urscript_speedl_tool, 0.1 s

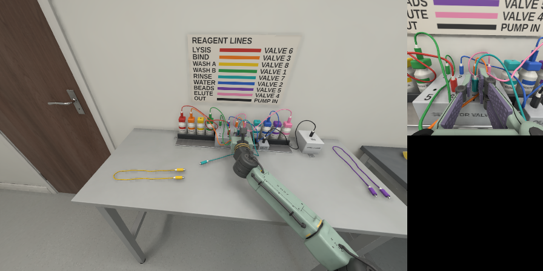R 171 414 616, 10 8 99, 100 -1 -10, 13. Base. Head 6 36. Camera 1364, 0 58 81, 100 0 0

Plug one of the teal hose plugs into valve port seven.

speedl(in_tool([-0.021, 0.000, -0.001, 0.00, 0.00, 0.00]), a=5)
rq_move(255)
set_base([0.000, 0.000, 0.00])
set_head([0.00, 0.00])
